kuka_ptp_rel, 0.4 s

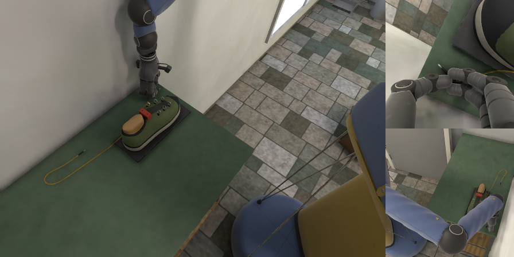R joints 92 53 -123 94 -58 -1 52, 741 -460 15, 0 1 -100, 21 98 1, 0, tips 0 -7 158, 15 6 160, -15 5 159. Torso joints 818. Base. Camera 585 218 792, -2 -54 -84, -100 -4 5

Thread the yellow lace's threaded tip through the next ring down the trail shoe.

PTP_REL {A1 0.38, A2 -4.21, A3 1.85, A4 -1.63, A5 -2.23, A6 0.99, A7 0.76}
